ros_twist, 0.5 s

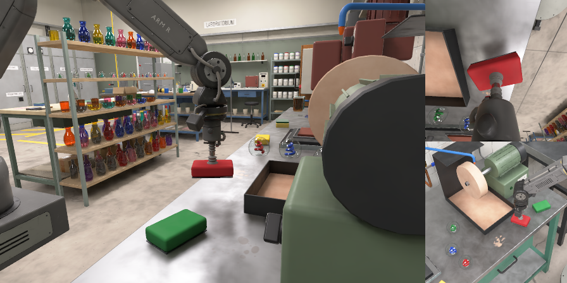R 336 -382 73, 0 0 -100, -30 95 0, 0. Camera -194 -606 257, 90 38 -23, 38 -92 -2

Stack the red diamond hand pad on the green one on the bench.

twist: {linear: {x: -0.120, y: -0.005, z: 0.022}, angular: {x: 0.00, y: 0.01, z: 0.59}}
gripper: {position: 0.000}
